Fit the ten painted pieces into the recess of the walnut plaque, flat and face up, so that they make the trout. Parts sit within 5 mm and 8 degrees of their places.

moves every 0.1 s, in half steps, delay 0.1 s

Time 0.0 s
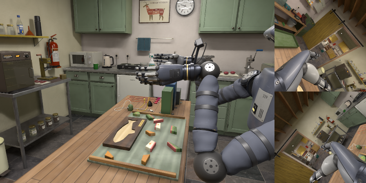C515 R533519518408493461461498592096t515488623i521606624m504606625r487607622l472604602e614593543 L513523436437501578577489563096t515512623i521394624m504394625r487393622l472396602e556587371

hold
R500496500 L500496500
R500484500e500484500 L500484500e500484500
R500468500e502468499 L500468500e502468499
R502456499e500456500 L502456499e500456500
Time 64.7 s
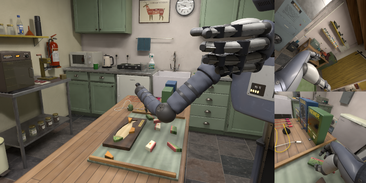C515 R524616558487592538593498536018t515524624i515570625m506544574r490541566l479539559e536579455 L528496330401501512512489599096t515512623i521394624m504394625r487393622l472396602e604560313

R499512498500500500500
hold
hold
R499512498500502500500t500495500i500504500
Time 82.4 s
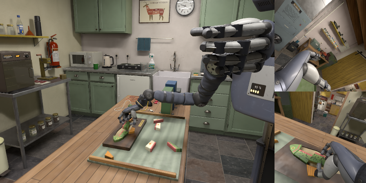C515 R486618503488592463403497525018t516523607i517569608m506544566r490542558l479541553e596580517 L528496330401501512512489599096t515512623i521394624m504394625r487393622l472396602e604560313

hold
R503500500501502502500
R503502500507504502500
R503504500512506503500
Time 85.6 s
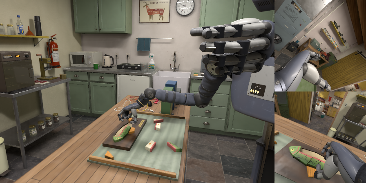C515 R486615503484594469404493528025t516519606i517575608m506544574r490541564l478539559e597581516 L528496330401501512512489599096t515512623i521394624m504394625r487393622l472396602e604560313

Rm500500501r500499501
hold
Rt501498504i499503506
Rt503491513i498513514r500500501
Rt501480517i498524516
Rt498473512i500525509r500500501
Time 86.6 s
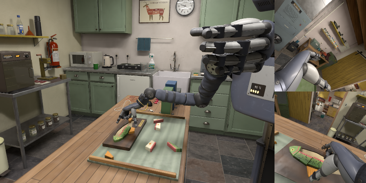C515 R486615503485594469404493528071t515488623i515605624m506544574r490541566l478539560e597581516 L528496330401501512512489599096t515512623i521394624m504394625r487393622l472396602e604560313

R500498500t499506501i499496501
R498492494498500501500t500514501i500489501
R497486482t500514501i500489501
R489486458496504501500i500487500
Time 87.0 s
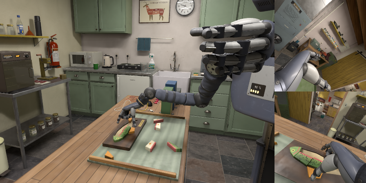C515 R486613500484593468404493528052t515502627i515594625m506544574r490541566l478539560e597581516 L528496330401501512512489599096t515512623i521394624m504394625r487393622l472396602e604560313

R481492434491506502500t500504499i500487500
R476496416488506501500t500503498i500494500
R474500405488508501500t500508499i500495500
R474500400488508501500t500504500i500495500m500500499r500500499l501500499
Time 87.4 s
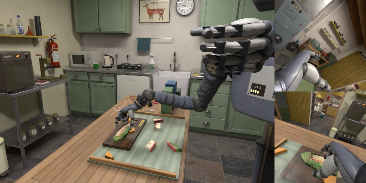C515 R481612481481590461406495534040t515508624i515584625m506544574r490541566l478539560e591588508 L528496330401501512512489599096t515512623i521394624m504394625r487393622l472396602e604560313

R472500401488508504500t500502500i500498500m500499500r500499500l501500500
R472500401488508504500t500503500i500497500
R474500400487506502500t500508500i500494500m500500498r500500499l500500499
R474500400487506502500t500501500i500499500m500501500r500501500l500501500
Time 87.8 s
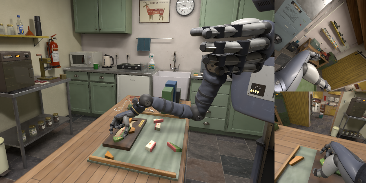C515 R476612461478586455408497539034t515512624i515579625m506543574r490540566l479539559e584595493 L528496330401501512512489599096t515512623i521394624m504394625r487393622l472396602e604560313

R473504403488508504500t500499500i500503500m500500501l500500501
R478510412490508503500t500498500r500500501l500500501
R482518429491506504500
R489526458
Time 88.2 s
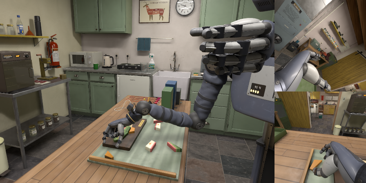C515 R471614442473582449410498544036t515511624i515582625m506543575r490540566l479539560e580600477 L528496330401501512512488599096t515512623i521394624m504394625r487393622l472396602e604560313

R497528485
R499520498
R500512500
hold
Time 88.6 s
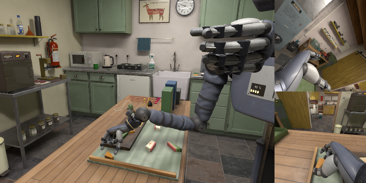C515 R470618440472581449410498544036t515512624i515582625m506543575r490540566l478539560e581600475 L528496330401501512512489599096t515512623i521394624m504394625r487393622l472396602e604560313

hold
hold
hold
R500512500499502498500
R502524499
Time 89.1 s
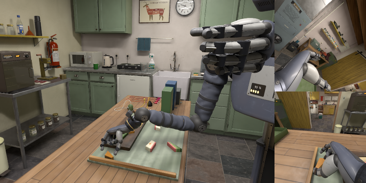C515 R470620440473581449411498545036t515512624i515582625m506543575r490540566l478539560e581600475 L528496330401501512512489599096t515512623i521394624m504394625r487393622l472396602e604560313

R500526497e503498508
R500526500e500496517
R500518503
R501512502
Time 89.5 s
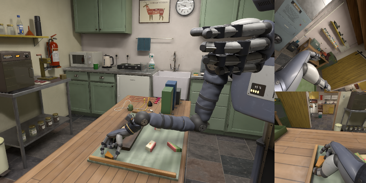C515 R470625439473581449411499545036t515512624i515582625m506543575r490540566l478539560e582600477 L528496330401501512512489599096t515512623i521394624m504394625r487393622l472396602e604560313

hold
hold
hold
hold
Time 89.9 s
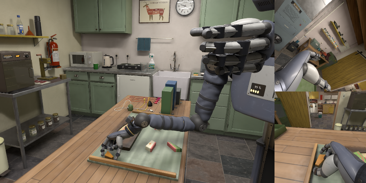C515 R470626439473581449411499545036t515512624i515582625m506543575r490540566l478539560e582600477 L528496330401501512512489599096t515512623i521394624m504394625r487393622l472396602e604560313

Rt500505500i500496500
Rt500506500i500495500
Ri500495500
Rt500504500i500495500
Rt500503500i500495500
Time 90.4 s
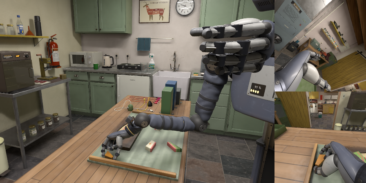C515 R470625439473581449411499545027t515517624i515577625m506543575r490540566l478539560e582600477 L528496330401501512512489599096t515512623i521394624m504394625r487393622l472396602e604560313

Rt500503500i500495500
Rt500504500i500498500
Ri500497500m500500499
Rt501507499i501493499m500500497r500500498l500500498
Rt501511498i501488498r500500497l501500497
R500498500m500500497
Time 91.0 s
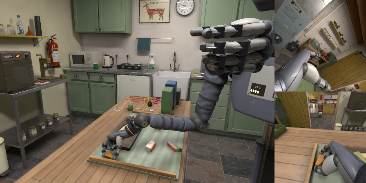C515 R470625439473581449411499545024t515520625i515574626m506543573r490540565l478539559e582600477 L528496330401501512512489599096t515512623i521394624m504394625r487393622l472396602e604560313

R500492500t500512498i501487498m500500497r500500497l501501497
R500484500m500500497r500500497
R500476500m500500497l501500498
R500468503m500500497r500500497l500500498
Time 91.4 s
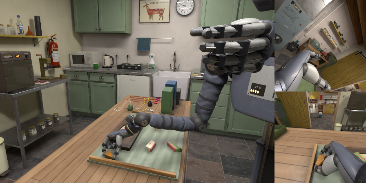C515 R470622439473581449411498545023t515520624i515573626m506543569r490540561l479540555e581600477 L528496330401501512512489599096t515512623i521394624m504394625r487393622l472396602e604560313

R503456515500504500500
R510450530500512500500m500500497r500501497l500500498
R519456556500522500500
R527466580500532500500m500500497r500501498l500501498e529502509
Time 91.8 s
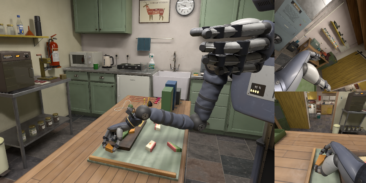C515 R472613447468581451415498553023t515520624i515573626m506543565r490541558l479540553e583600477 L528496330401501512512489599096t515512623i521394624m504394625r487393622l472396602e604560313

R531478589500536500500e533498531
R530490592500536500500e535496527
R529498593500538500500m500502499r499501499l500501499e532494526
R528500591500538500500e529492529
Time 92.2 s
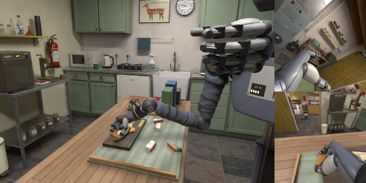C515 R477609465457581460431499572023t515520624i515573626m506543563r490541557l478541552e590599483 L528496330401501512512489599096t515512623i521394624m504394625r487393622l472396602e604560313

R528500591500536500500e526496515
R528500591500536500500e524498505
R529500590500538500500e520492520
R529500590502538499500e515492521
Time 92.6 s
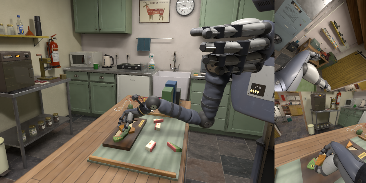C515 R483609488447581476457499590024t515520624i515573626m506545563r490542556l478542551e596598487 L528496330401501512512489599096t515512623i521394624m504394625r487393622l472396602e604560313

R528500591502538499500e510498507
R528500591500538500500e505502496
R526500590500538500500e501502494
R526500590500536500500
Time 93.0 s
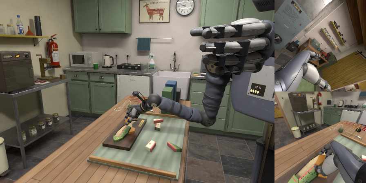C515 R489609509442581492484499599024t515520624i515573626m506545563r490542556l478542551e597598488 L528496330401501512512489599096t515512623i521394624m504394625r487393622l472396602e604560313

R526502590502536499500
R526504590502538499500
R523510582500536500500e484500502
R519516570500530500500
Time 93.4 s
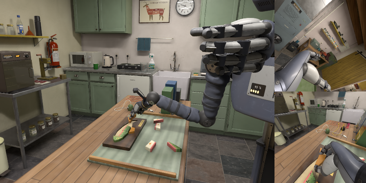C515 R494611529442581508512499599024t515520624i515573626m506545563r490542556l478542551e595598488 L528496330401501512512489599096t515512623i521394624m504394625r487393622l472396602e604560313

R513524545500518500500
R507528520500508500500
R502520506
R500510500
